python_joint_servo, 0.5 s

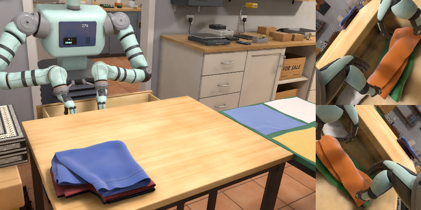R joints 33 46 -50 127 47 -98 89, 405 -136 739, -7 -1 -100, 98 19 -7, 56, tips 13 5 105, 18 73 106, 3 74 105. L joints 42 23 -58 116 46 -114 101, 402 6 739, -7 1 -100, -98 19 7, 57, tips 12 -4 104, 18 -74 105, 3 -74 106. Torso joints 191. Base. Camera 1620 -455 1311, -78 50 -37, 51 86 6
right.servo_j([0.572, 0.807, -0.876, 2.225, 0.820, -1.703, 1.556])
right.gripper.move(0.056)
right.move_thumb(0.013, 0.005, 0.105)
right.move_index(0.018, 0.073, 0.106)
right.move_middle(0.003, 0.074, 0.105)
left.servo_j([0.727, 0.399, -1.019, 2.021, 0.797, -1.983, 1.758])
left.gripper.move(0.057)
left.move_thumb(0.012, -0.004, 0.104)
left.move_index(0.018, -0.074, 0.105)
left.move_middle(0.003, -0.074, 0.106)
torso.move(0.191)
base.move(0.000, 0.000, 0.000)

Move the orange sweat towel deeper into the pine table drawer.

right.servo_j([0.540, 0.790, -0.913, 2.158, 0.722, -1.605, 1.518])
right.gripper.move(0.058)
right.move_thumb(0.013, 0.004, 0.105)
right.move_index(0.018, 0.074, 0.105)
right.move_middle(0.003, 0.075, 0.105)
left.servo_j([0.721, 0.413, -1.087, 1.956, 0.711, -1.859, 1.749])
left.gripper.move(0.068)
left.move_thumb(0.012, 0.001, 0.105)
left.move_index(0.018, -0.079, 0.105)
left.move_middle(0.003, -0.079, 0.105)
